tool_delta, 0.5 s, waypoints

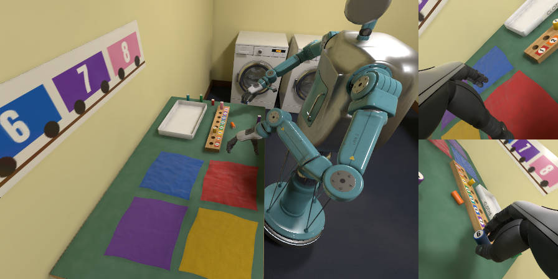R 258 732 1221, -36 93 -2, -82 -32 -47, 18, tips 15 31 125, 21 64 125, 4 64 125. L 151 625 639, 0 100 0, 98 0 -20, 96, tips 15 12 123, 21 -106 124, 4 -106 125. Base. Camera 818, 0 66 75, 100 -1 0

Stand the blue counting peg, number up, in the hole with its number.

R505565497478523559485t501506499i500495499m500498499 L500500500 B500500500
